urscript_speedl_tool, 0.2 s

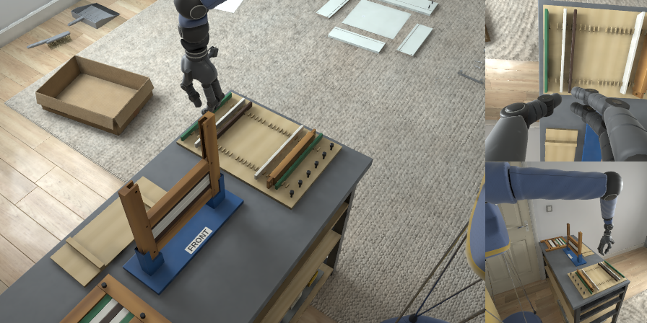R -141 1012 1080, 0 100 -1, 80 -1 -60, 15, tips 0 -19 176, 15 18 178, -15 19 178. Base. Camera 1189, -2 76 65, 100 2 0

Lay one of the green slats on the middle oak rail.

speedl(in_tool([0.171, -0.105, 0.129, 0.00, 0.00, 0.00]), a=5)
rq_move(225)
set_thumb([0.000, 0.000, 0.000])
set_index([0.000, 0.000, 0.000])
set_middle([0.000, 0.000, 0.000])
set_base([0.000, 0.000, 0.00])
